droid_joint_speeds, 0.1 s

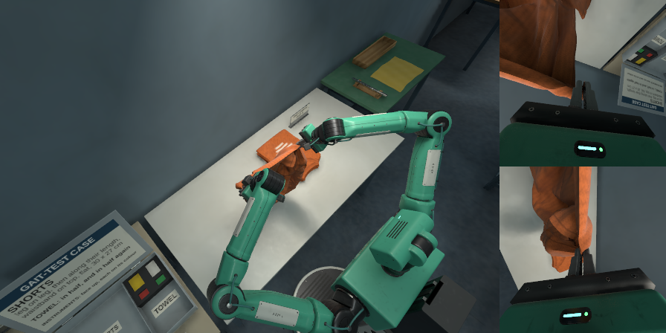R joints 150 33 -121 101 -68 66 -40, 598 -140 1331, 57 10 -82, 81 14 57, 4. L joints 122 38 -82 101 -94 103 -106, 599 187 1335, 56 13 -82, -24 97 -1, 5. Torso joints 631. Base. Camera 182 487 2240, 44 -36 -82, -68 -73 -4

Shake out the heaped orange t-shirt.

[0.01, 0.00, -0.01, -0.01, 0.01, 0.00, -0.01, 1.00, 0.01, 0.00, 0.01, -0.01, 0.01, 0.02, -0.01, 1.00, 0.079, 0.000, 0.000, 0.00]
